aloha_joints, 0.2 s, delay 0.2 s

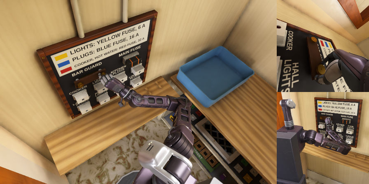R joints 28 59 -30 128 -41 -35 44, 544 -215 1194, 97 -25 0, 18 68 71, 23, tips 12 15 104, 13 64 105, 5 37 62, -8 34 55, -18 32 50. Torso joints 700. Base. Camera 95 136 1906, 31 -46 -83, -76 -65 8
[0.483, 1.035, -0.531, 2.236, -0.713, -0.613, 0.777, 0.28, 0.012, 0.015, 0.104, 0.013, 0.064, 0.105, 0.005, 0.037, 0.062, -0.008, 0.034, 0.055, -0.018, 0.032, 0.050, 0.700, 0.000, 0.000, 0.000]

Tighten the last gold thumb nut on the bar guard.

[0.484, 1.037, -0.528, 2.234, -0.711, -0.611, 0.779, 0.19, 0.012, 0.019, 0.104, 0.013, 0.057, 0.105, 0.005, 0.037, 0.062, -0.008, 0.034, 0.055, -0.018, 0.033, 0.050, 0.700, 0.000, 0.000, 0.000]
